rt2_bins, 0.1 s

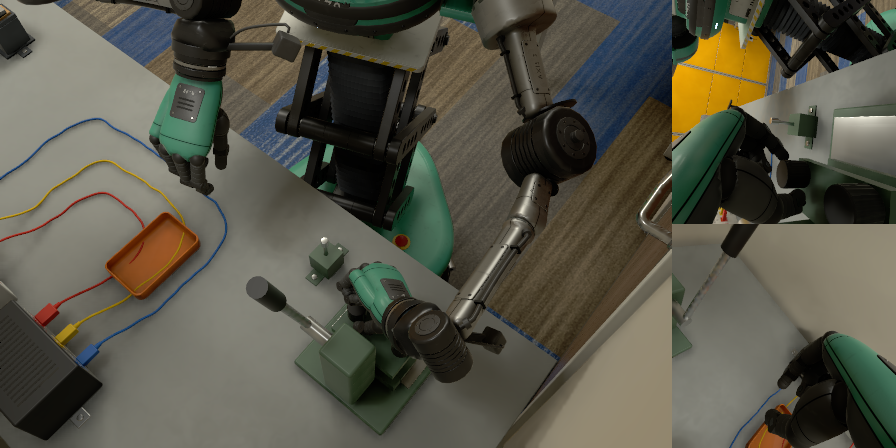R 489 -24 282, 0 0 -100, 100 0 0, 13, tips 15 27 124, 15 66 125, 6 43 75, -10 40 67, -21 39 60. L 534 187 106, 13 -48 -87, 91 41 -9, 20, tips 15 -22 125, 15 -71 125, 6 -43 74, -10 -41 65, -21 -39 59. Base. Camera 853 309 958, -45 -20 -87, -35 94 -4

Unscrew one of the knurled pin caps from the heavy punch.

0 128 128 128 128 128 128 221 128 128 128 128 128 128 128 128 128 128 128 128 128 128 128 128 128 128 128 128 128 202 128 128 128 128 128 128 128 128 128 128 128 128 128 128 128 128 128 128
